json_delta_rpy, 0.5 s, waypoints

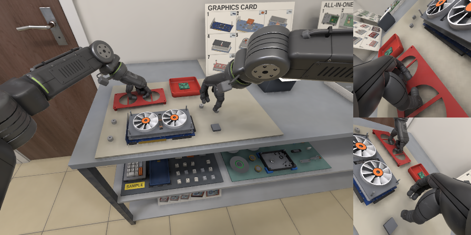R 463 -156 99, 0 0 -100, 94 35 0, 30, tips 12 18 104, 20 60 105, 5 60 105, -8 34 56, -18 33 50. L 625 64 12, -1 0 -100, -7 100 0, 10, tips 14 -24 89, 15 -55 90, 5 -36 61, -8 -34 54, -18 -32 49. Base. Camera 135 -12 386, 70 -10 -71, -14 -99 0

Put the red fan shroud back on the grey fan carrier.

{"right": {"position": {"x": -0.1, "y": 0.0, "z": 0.1}, "thumb": {"thumb_x": 0.1, "thumb_y": 0.1, "thumb_z": 0.5}, "index": {"index_x": 0.5, "index_y": 0.3, "index_z": 0.0}, "middle": {"middle_x": 0.5, "middle_y": 0.3, "middle_z": 0.1}, "ring": {"ring_x": -0.1, "ring_y": -0.1, "ring_z": 0.3}, "little": {"little_x": 0.5, "little_y": -0.8, "little_z": -0.4}}, "left": {"position": {"x": -0.1, "y": 0.0, "z": 0.1}, "grip": 0.00, "thumb": {"thumb_x": 1.0, "thumb_y": -6.0, "thumb_z": -1.2}, "index": {"index_x": 1.2, "index_y": 5.9, "index_z": -1.2}, "middle": {"middle_x": 0.0, "middle_y": 0.0, "middle_z": -4.3}, "ring": {"ring_x": 0.1, "ring_y": 0.1, "ring_z": -3.7}, "little": {"little_x": 0.5, "little_y": 0.0, "little_z": -3.7}}, "base": {"forward": 0.2, "left": 0.0, "turn_left": 0.0}}
